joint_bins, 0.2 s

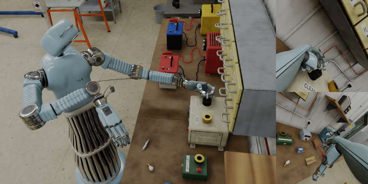R joints 91 39 -66 106 -130 91 -97, 555 34 347, 0 0 -100, 100 0 0, 108, tips 16 23 126, 25 155 127, 7 155 127, -11 156 122, -28 156 103. L joints 8 46 27 53 137 -29 -11, 535 647 212, 81 -58 2, -58 -81 0, 7, tips 16 -78 126, 25 -100 127, 6 -101 127, -10 -64 58, -22 -62 51. Torso joints 522. Camera 1280 -236 1283, -65 36 -67, 56 82 -10

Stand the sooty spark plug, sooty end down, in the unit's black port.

128 128 128 128 128 128 128 255 128 128 128 128 128 128 128 128 128 128 128 128 128 128 128 131 125 131 122 128 123 122 0 128 128 128 128 128 128 128 128 128 128 128 128 128 128 128 128
